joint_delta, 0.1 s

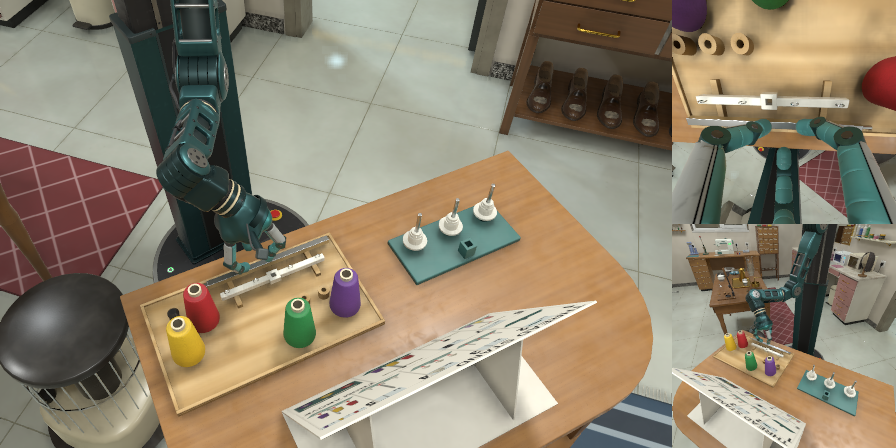R joints 34 17 85 44 -96 104, 458 -147 65, 1 8 -100, -63 -77 -7, 35, tips 0 -26 152, 22 13 152, -22 13 152. Torso joints 772. Camera 1064 -415 950, -50 38 -77, 59 81 1

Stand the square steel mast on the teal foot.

R500500492499507494501t500500500i500500500m500500500
